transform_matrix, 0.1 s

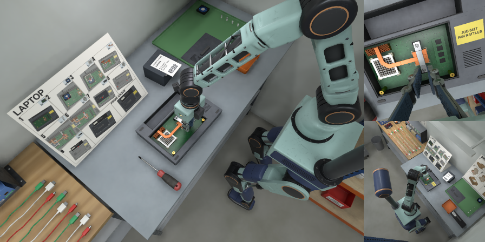R 400 237 47, 0 0 -100, -5 -100 0, 17. Base. Camera 179 574 884, 27 -36 -89, -79 -61 0
matrix: 0.999 -0.048 -0.001 0.400 -0.048 -0.999 -0.004 0.237 -0.001 0.004 -1.000 0.047; gripper: 0.017
base: 0.000 0.000 0.000

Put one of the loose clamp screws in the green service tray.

gripper: 0.000
